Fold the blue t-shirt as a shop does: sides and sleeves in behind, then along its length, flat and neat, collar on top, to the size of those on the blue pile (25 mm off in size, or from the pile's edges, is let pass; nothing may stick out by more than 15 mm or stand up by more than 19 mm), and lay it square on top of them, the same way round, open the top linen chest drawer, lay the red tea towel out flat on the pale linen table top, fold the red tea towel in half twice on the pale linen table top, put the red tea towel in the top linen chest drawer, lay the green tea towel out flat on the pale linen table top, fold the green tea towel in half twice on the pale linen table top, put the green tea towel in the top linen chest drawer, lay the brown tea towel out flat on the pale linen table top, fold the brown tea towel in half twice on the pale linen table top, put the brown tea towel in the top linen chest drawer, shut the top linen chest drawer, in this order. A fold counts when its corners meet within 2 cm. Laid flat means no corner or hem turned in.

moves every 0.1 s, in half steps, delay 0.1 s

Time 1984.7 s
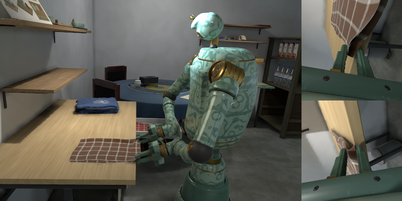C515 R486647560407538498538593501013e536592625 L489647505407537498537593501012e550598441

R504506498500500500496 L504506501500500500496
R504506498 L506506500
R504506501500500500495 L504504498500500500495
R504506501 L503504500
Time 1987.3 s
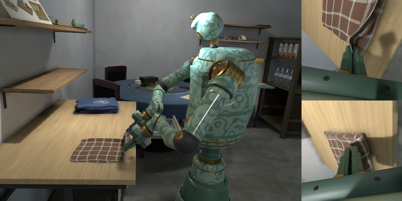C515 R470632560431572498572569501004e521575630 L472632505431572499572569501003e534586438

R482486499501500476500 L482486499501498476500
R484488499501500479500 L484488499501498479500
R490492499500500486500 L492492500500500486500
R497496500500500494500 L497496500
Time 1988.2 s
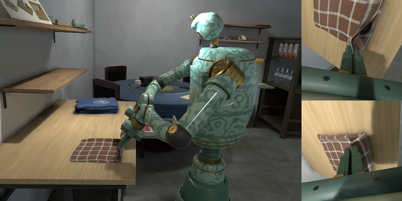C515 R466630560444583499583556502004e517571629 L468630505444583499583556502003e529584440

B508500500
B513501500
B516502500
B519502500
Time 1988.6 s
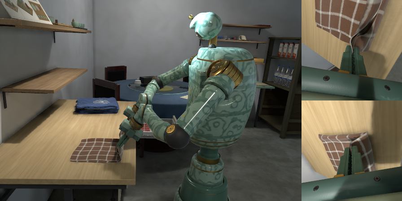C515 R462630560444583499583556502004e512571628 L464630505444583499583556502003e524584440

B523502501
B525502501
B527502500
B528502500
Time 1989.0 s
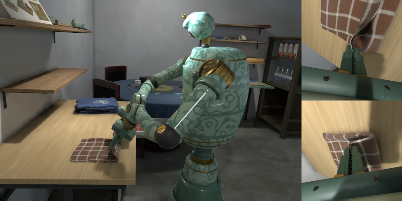C515 R453630558444583499583556502004e502571627 L455630503444583499583556502003e514584439

B528502501
B528502501
B527502500
B524502500
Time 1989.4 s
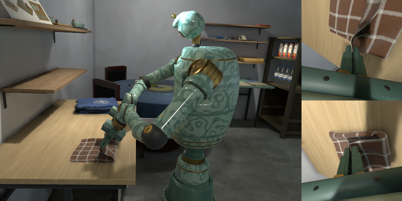C515 R441630557444583499583556502004e490571626 L443630502444583499583556502003e502584437

B522502500
B518502500
B515501500
B511501501
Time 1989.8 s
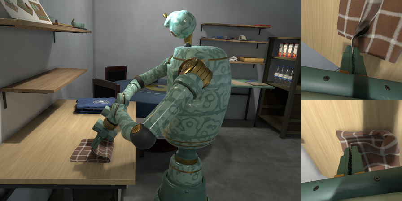C515 R432630556444583499583556502004e482571625 L434630501444583499583556502003e494584437

B507500501
hold
hold
hold
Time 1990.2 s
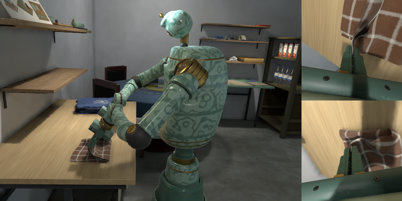C515 R429630556444583499583556502004e480571625 L432630501444583498583556502003e493584436

hold
hold
hold
hold
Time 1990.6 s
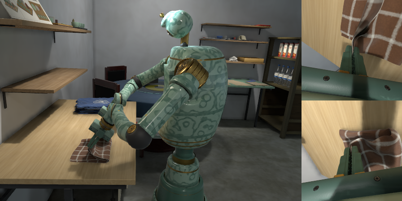C515 R429630556444583499583556502004e480571625 L432630501444583498583556502003e493584436

R496506499500500492500 L496506502501500490500
R492514500499500480500 L487514502501500482500
R489516500501500476500 L484516502501500476500
R487516502501500476500 L487516502501500476500
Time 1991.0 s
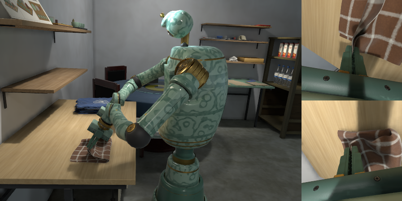C515 R428632556452587499587548502004e478569623 L430632501451587499587549502003e490582439

R487516502501500476500 L487514502501502476500
R487514499501500476500 L487514502501502476500
R487514499499500477500 L486514500501500476500
R486514500499500477500 L486516500501500476500
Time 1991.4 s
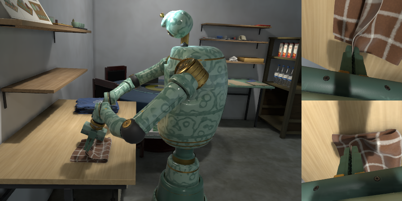C515 R425635556468595499595532502004e475568619 L427635502468595499595532502003e485580444

R484516502501500482500 L483516500501500482500
R482516499501500487500 L482514499501500487500
R480516501500500489500 L482514499501500490500
R482514499500500489500 L482514499501500490500
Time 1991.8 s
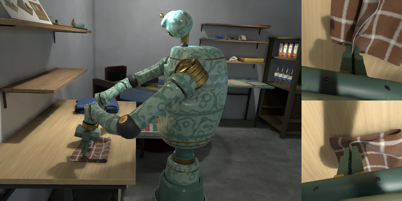C515 R422639556480598500598520502004e473568613 L423639501480598500598520502003e482579449

R483514500501500490500 L483514500500500489500
R483514500501500490500 L484512502498500490500
R484510499500500492500 L486510500498500493500
R487508499500500494500 L487508499501500493500
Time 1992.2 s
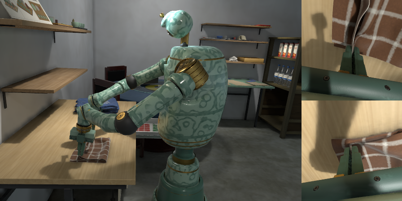C515 R418642556488599500599512502004e471568607 L419642502488599500599512502003e479577455

R489508500500500494500 L490508499501500493500
R489508500500500494500 L492508500500500494500
R492506500500500494500 L492506500500500494500
R493506502501500496500 L492504500500500494500
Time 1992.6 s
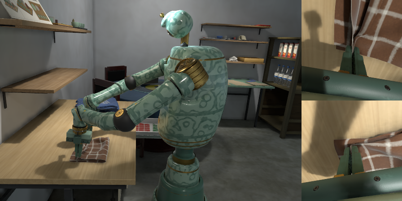C515 R415644556493600499600507502004e470568603 L417644501493600500600507502003e477576459

L494502500
R497502500501502499500
hold
R500500500 L501500499
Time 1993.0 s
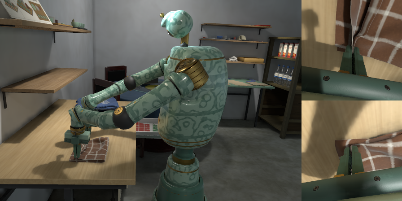C515 R415644556495600500600505502004e470568601 L416645501495600500600505502003e477575461

hold
hold
L500500500
L499500499
hold
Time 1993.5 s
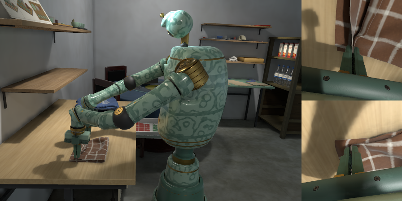C515 R415644556495600500600505502004e470568601 L416645501495600500600505502003e477576461

hold
hold
R494500500500500503510 L494498500500500500510
R489500500500500503519 L489498500500500503520
R486500500500500503500 L489498500
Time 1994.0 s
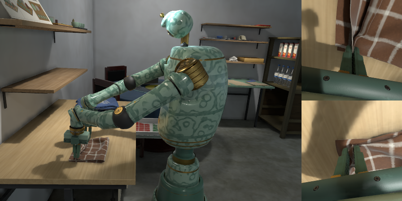C515 R414644556494600500600506502023e470568601 L415645501494600500600506502023e476575462

R487496499500500503512 L489498500500500503511
R489496500500500503500 L489496500
R489496500500500503511 L489496500500500503512
R487498499500500503500 L487496499
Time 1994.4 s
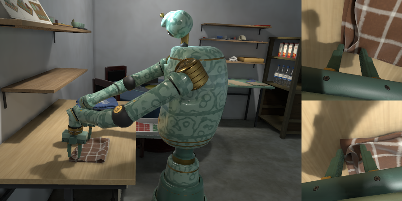C515 R411644556493600500600507502046e469567599 L412644501493600500600507502046e475574463

R489496497500500503500 L487496499500500503500
R493496499500500503500 L492496500
R496496502500500503504 L497496500500500503504
R499496501500500503500
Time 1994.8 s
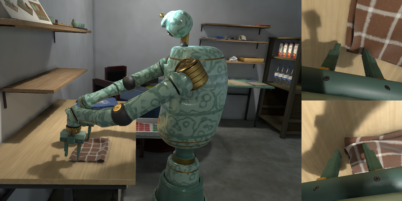C515 R409643556491600500600509502050e469567598 L410644501491600500600509502050e475573464

R500494500500500503500 L500494500500500503500
R500480500500500503500 L500480500500500503500
R503464500500500503500 L503466500500500503500
R504456501500500503500 L503456500500500503500
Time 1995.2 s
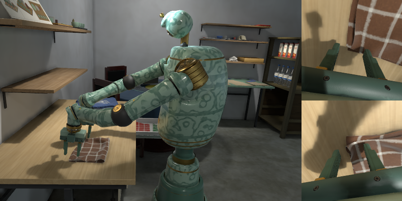C515 R409639556489599500599511502050e468566601 L410640501489599500599511502050e475573461

R504456501 L503456500
R503456500499500501500 L503456500500500503500
R504458498499500501503 L503456500500500503503
R504456501500500503500 L504456498
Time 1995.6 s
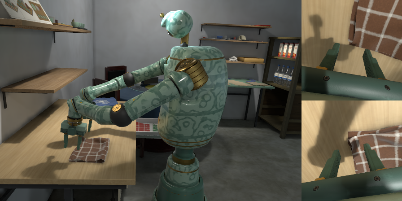C515 R409630556487599499599513502052e468562606 L410631501487599500599513502053e475571457

R506456500501500501509 L507456501500500500508
R516462501500500497500 L516462501499500499500
R526468502500500494510 L524468504500500494510
R533470503501500493500e498478520 L531470505500500492500
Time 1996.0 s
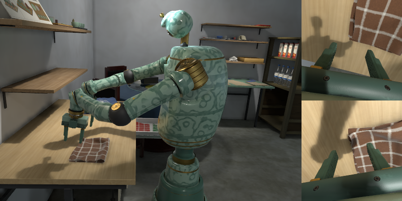C515 R412622556488599500599512502071e467559610 L413623501488599500599512502071e474569454

R534470502501500493509 L531470505500500492509
R533470501500500492500 L531470502501500493500
R533472501500500492510 L531470505501500493510
R533470501500500492500 L531470505500500492500
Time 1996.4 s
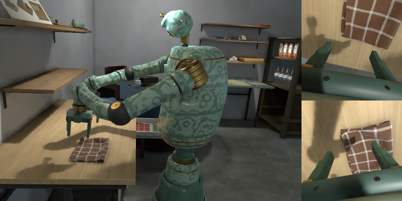C515 R419616556493600500600507502090e467554614 L420616502493600500600507502090e474567451

R531472502500500492500 L530472503500500492500
R520482502 L518482501
L507492501
L500498500499500499500
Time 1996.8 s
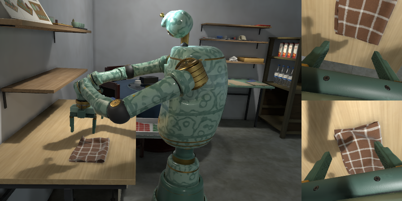C515 R423612557496600500600504502090e467552616 L424612503496600500600504502090e473565449

L500500500
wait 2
L503498500
R501498499
L501498501
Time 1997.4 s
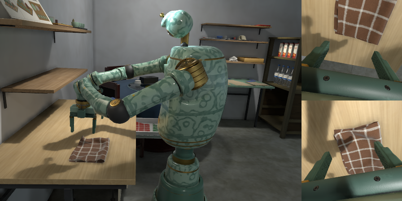C515 R423612556496600500600504502090e467552616 L424612503497600500600503502090e473565449

hold
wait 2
R497522497500500500482
R491544497501500501464
R491552497
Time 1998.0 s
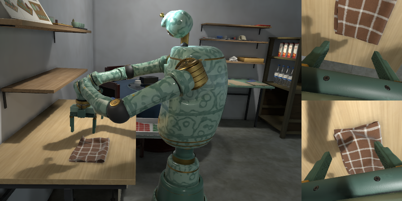C515 R423615556496600500600504502073e467555614 L424612503497600500600503502090e473565449

R491548497500500503478
R491544497
R492544500499500504482
R492542500
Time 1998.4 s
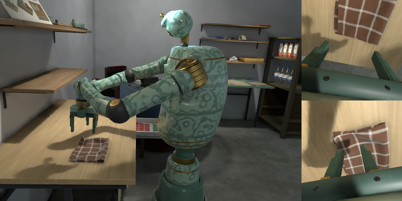C515 R420626556495600500600505502022e468560611 L424612503497600500600503502090e473565449

R493538499500500503482
R494536497500500503500
R494534500
R494534500
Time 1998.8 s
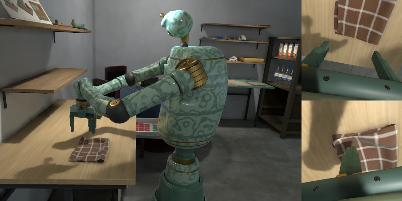C515 R419634555494600500600506502000e469564608 L424612503497600500600503502090e473565449

R497532500
R497528500
R499526501
R497524503
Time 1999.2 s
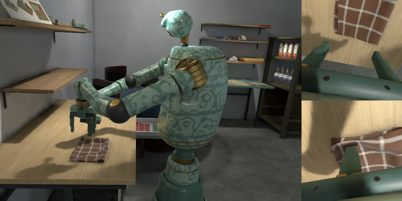C515 R418641556494600500600506502000e470568606 L424612503497600500600503502090e473565449

R496518502
R494512503
R492508503
R490506504
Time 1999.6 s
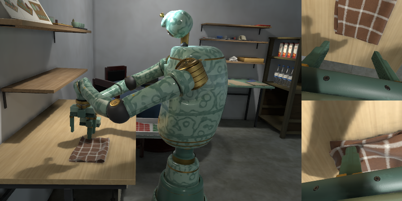C515 R417645556493600500600507502000e471569604 L424612503497600500600503502090e473565449

R490502504
R487500505
R486500506500500503500
R485500507
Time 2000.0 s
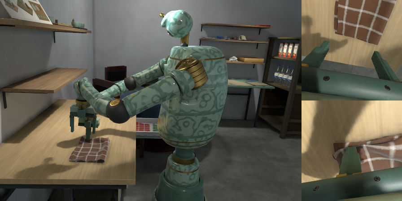C515 R414646557493600500600507502000e470569602 L424612503497600500600503502090e473565449

R485500507500500503500
R483500506
R483500506500500503500
R483500506
